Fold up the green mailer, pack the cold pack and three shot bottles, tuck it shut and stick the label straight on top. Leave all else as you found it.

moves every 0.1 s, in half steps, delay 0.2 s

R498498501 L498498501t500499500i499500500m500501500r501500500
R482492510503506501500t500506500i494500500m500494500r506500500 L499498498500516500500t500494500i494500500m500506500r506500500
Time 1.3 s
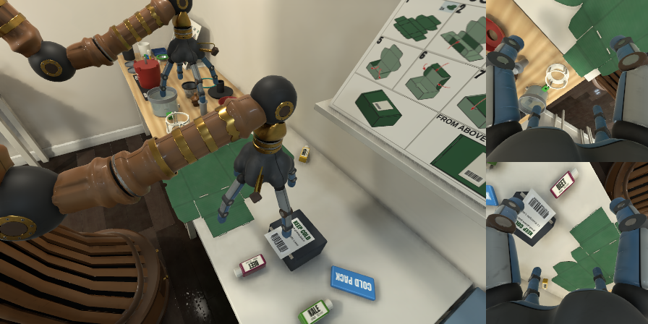C544 R515622342500600500447500585195t500390679i609500679m500609679r391500679e421574302 L452608466500600500553500415195t500610679i610500679m500390679r390500679e363570422

R461484526507516501500t500512500i489500500m500489500r511500500 L503496492500542500500t500488500i488500500m500512500r512500500
R438474544512526502500i489500500m500489500r511500500 L506494489500558500500t500489500i488500500m500512500r512500500
R421466558516534502500t500509500i489500500m500489500r511500500 L505494491499560498500t500491500i489500500m500511500r511500500
R410462565519540503500t500506500i489500500m500489500r511500500 L507494491499560498500t500494500i489500500m500511500r511500500
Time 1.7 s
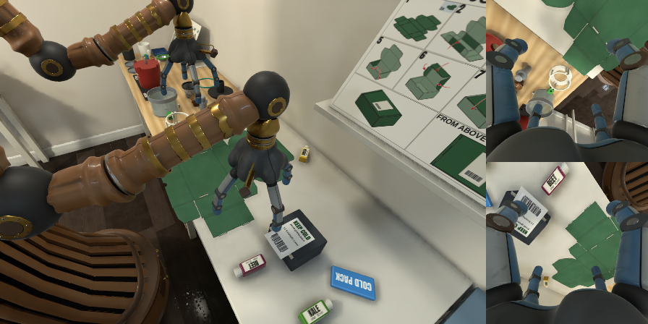C544 R510620346499600504454496589182t500399679i601500679m500601679r399500679e418575303 L453607465500600500534500406182t500601679i601500679m500399679r399500679e363570423

R405460567519540503500t500505500i489500500m500489500r511500500 L507496491500562500500t500495500i489500500m500511500r511500500
R406460569519540505500t500505500i489500500m500489500r511500500 L507496491500562500500t500495500i489500500m500511500r511500500
R406462569519540505500t500507500i489500500m500489500r511500500 L507496491500560500500t500493500i489500500m500511500r511500500
R408464566519540505500t500508500i489500500m500489500r511500500 L509494490500560500500t500492500i489500500m500511500r511500500
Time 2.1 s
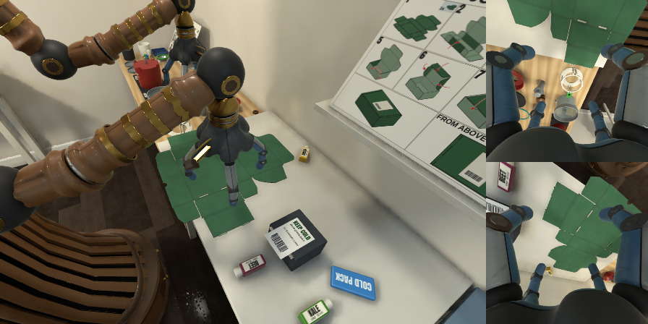C544 R490611360502599517482483597161t500407679i588500679m500588679r412500679e403579306 L455606463500600500487500401161t500592679i588500679m500412679r412500679e364570424

R411466562519538505500t500508500i489500500m500489500r511500500 L508494488500560500500t500491500i488500500m500512500r512500500
R425470554517532504500t500508500i489500500m500489500r511500500 L508496488500560500500t500491500i488500500m500512500r512500500
R440476543512524503500t500509500i489500500m500489500r511500500 L507496491500560500500t500491500i488500500m500512500r512500500
R464486527507514501500t500509500i488500500m500488500r512500500 L509494490499560498500t500491500i488500500m500512500r512500500
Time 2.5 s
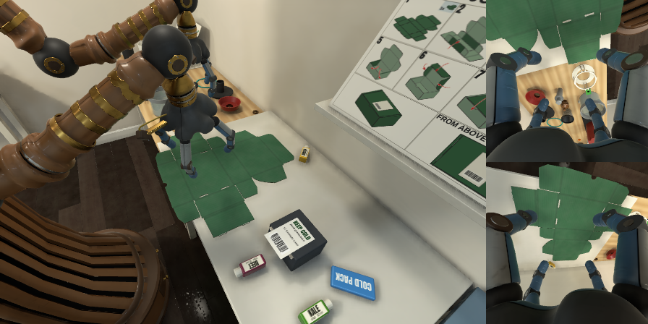C544 R471604375506595530512470595139t500417679i575500679m500575679r425500679e386580307 L457606461500600500444500417138t500583679i574500679m500426679r426500679e364569426

R484494509t500509500i488500500m500488500r512500500 L508494488499560498500t500491500i488500500m500512500r512500500
Rt500509500i488500500m500488500r512500500 L508494488500560500500t500491500i489500500m500511500r511500500
Rt500511500i487500500m500487500r513500500 L508496488500560500500t500489500i495500500m500505500r505500500
Rt500512500i487500500m500487500r513500500 L508496488500560500500t500488500i496500500m500504500r504500500
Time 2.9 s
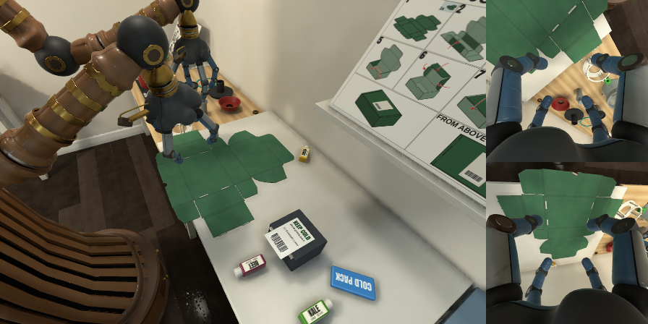C544 R465601380508594533521466592114t500428679i562500679m500562679r438500679e379580308 L459605459500600500413500451113t500571679i561500679m500439679r439500679e365568428

Rt500512500i487500500m500487500r513500500 L506494489500560500500t500488500
Rt500513500i487500500m500487500r513500500 L506494489500562500500t500497499i492500498m500508498r508500498
Rt500513500i487500500m500487500r513500500 L509494490500562500500t500492498i484500496m500516496r516500496
Rt500513499i487500499m500487499r513500499 L506496493500544500500t500497499i497500499m500503499r503500499
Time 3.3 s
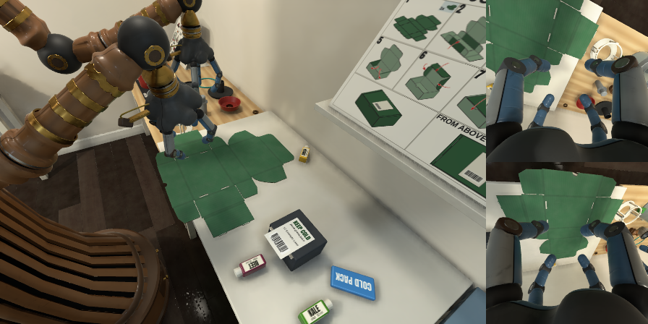C544 R465601379508594533521466592085t500442679i547500679m500547679r453500679e379580308 L461604456500600500400500496094t500558679i556500679m500444679r444500679e366568430

Rt500513499i488500499m500488499r512500499 L500498496500518500500t500498500i505500501m500495501r495500501
Rt500513500i494500500m500494500r506500500 Lt500501501
Rt500511500i496500500m500496500r504500500 L497498499
Rt500505500i499500500m500499500r501500500
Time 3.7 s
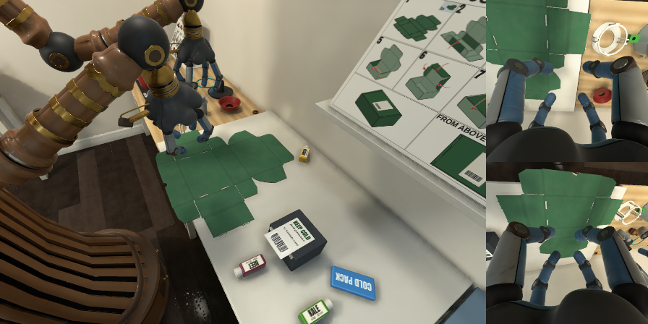C544 R465601379508594533521466592054t500458679i532500679m500532679r468500679e379580308 L462604455500600500403500523086t500554678i551500678m500449678r449500678e366567432

Rt500504498i489500496m500490496r510500496
Rt500502500i499500500m500499500r501500500
R497498499t500502500i497500499m500496499r503500499 L497496499
Rt500508497i492500496m500491496r509500496
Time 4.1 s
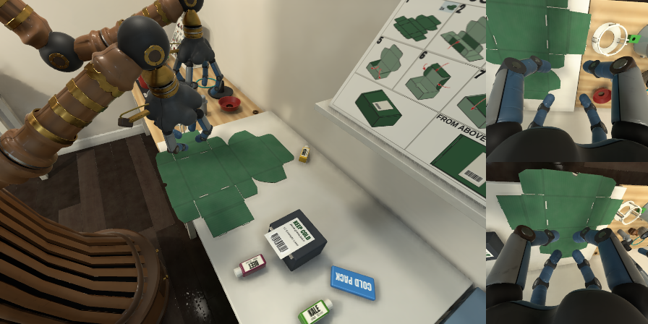C544 R465601379508594533521466592040t500467678i527500678m500527677r473500677e379580308 L462604455500600500402500522090t500555679i554500678m500446678r446500678e366567432

Rt500501501i503500501m500503501r497500501
Rt500501500i499500500m500501500r501500500
Rt500503499i496500498m500497498r503500498
Rt500500501i504500502m500504502r496500502 B499499499
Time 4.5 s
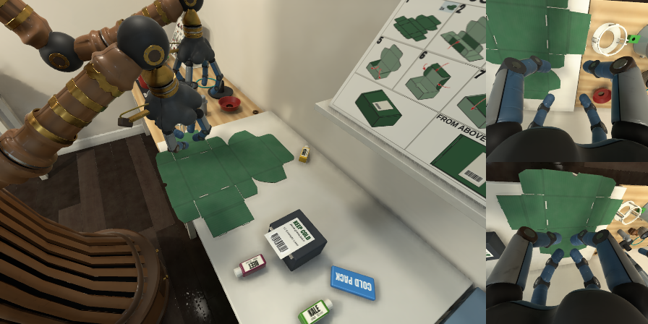C544 R465601379508594533521466592033t500471678i524500677m500524677r476500676e379580308 L462603455500600500402500522090t500555679i554500678m500446678r446500678e366567432

Rr495500502 B490496494
L497498497 B476491486
R492496492m500503501 B465486479
B462485478
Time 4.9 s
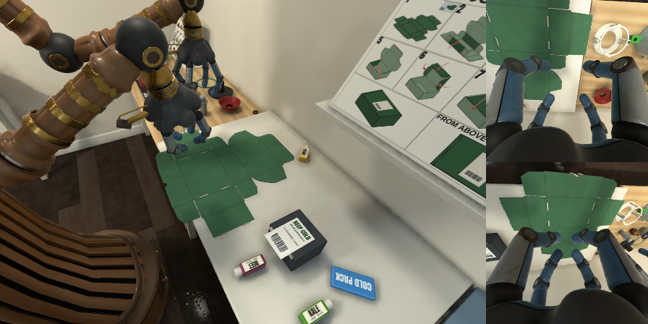C544 R465602376508594532522467592037t500471679i528500678m500528678r472500678e378580306 L463604452500600499403500523090t500555679i554500678m500446678r446500678e366567430

Ri501500500 B468487482
B483493489
L510508513498500501500
hold
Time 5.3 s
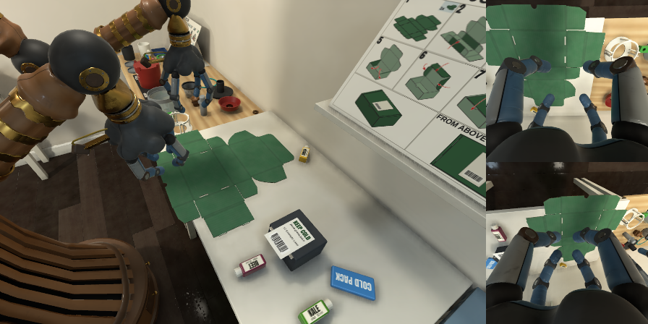C544 R454600353511594533527465590040t500470679i529500679m500529679r471500679e365580291 L457602429500600501404500529090t500555679i554500678m500446678r446500678e361567415

hold
hold
hold
hold
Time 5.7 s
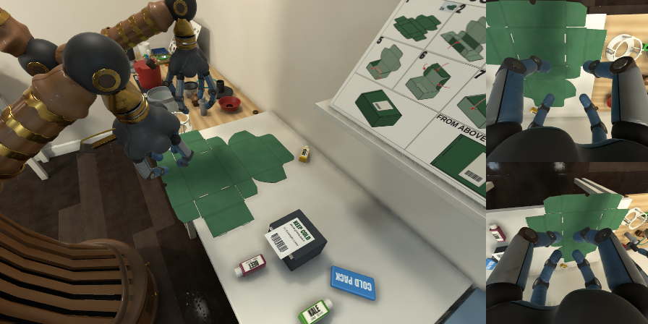C544 R457602357510594532527467590040t500470679i530500679m500530679r471500679e365580290 L460605432499600499404500529090t500555679i554500678m500446678r446500678e362567415

hold
hold
hold
hold
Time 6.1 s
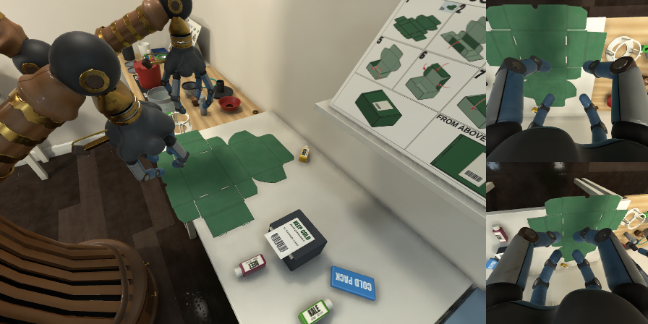C544 R455601354511594533527466590040t500470679i530500679m500530679r471500679e364580290 L458603430500600500404500529090t500555679i554500678m500446678r446500678e361567414

R496504500 L496504500
R494516496e502518499 L494514496e500518500
R494530496e506536499 L496530495e503534501
R497544499e504544500 L497544499e503542501
